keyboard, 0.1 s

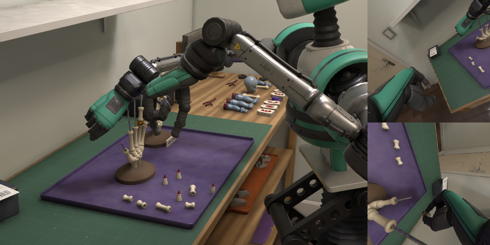R -225 495 1397, -54 70 46, -36 31 -88, 2, tips 15 35 124, 16 58 125, 7 45 64, -10 42 56, -22 42 51. L -25 341 999, 0 100 1, 96 0 -28, 10, tips 15 -29 125, 15 -65 126, 6 -43 74, -10 -41 66, -22 -39 60. Base. Camera 644, 1 31 95, 100 -3 0

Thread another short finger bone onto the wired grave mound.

R> d4 f1 s2 i3 q2 j3 x2 thumb 0 1 0 index 0 -1 0 middle 0 -1 0 ring 0 0 1
